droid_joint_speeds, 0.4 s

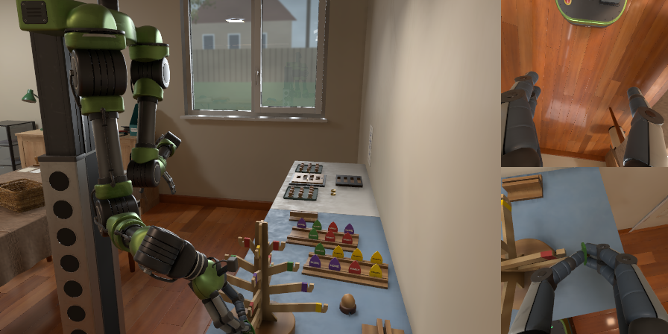R joints 55 4 100 53 -98 45, 468 -535 903, 61 -22 -76, -29 -96 5, 0, tips 0 -6 144, 12 7 146, -12 7 146. L joints 88 -27 133 -41 -103 -99, 16 422 887, 0 0 -100, -100 0 0, 126, tips 0 75 145, 12 -74 147, -12 -74 147. Torso joints 665. Base. Camera 516 -1208 1404, -4 97 -24, 100 4 0

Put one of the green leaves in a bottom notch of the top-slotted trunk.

[-0.02, -0.02, 0.00, 0.00, 0.04, -0.02, 1.00, 0.000, 0.000, 0.000, 0.000, 0.000, 0.000, 0.000, 0.000, 0.000, 0.00, 0.00, 0.00, 0.00, 0.00, 0.00, 0.00, 0.000, 0.000, 0.000, 0.000, 0.000, 0.000, 0.000, 0.000, 0.000, 0.000, 0.000, 0.000, 0.000]
